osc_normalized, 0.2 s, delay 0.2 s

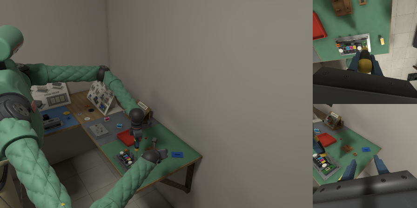R 774 -294 257, 62 63 -47, 79 -50 35, 52. L 687 -119 210, 0 -1 -100, -15 -99 1, 29. Base. Camera 285 -1253 1177, 37 79 -49, 92 -40 4

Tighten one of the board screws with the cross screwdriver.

[0.000, 0.000, 0.000, 0.000, 0.000, 0.000, 0.06, 0.000, -0.002, 0.001, 0.005, 0.000, 0.570, 1.00, 0.000, 0.000, 0.000]
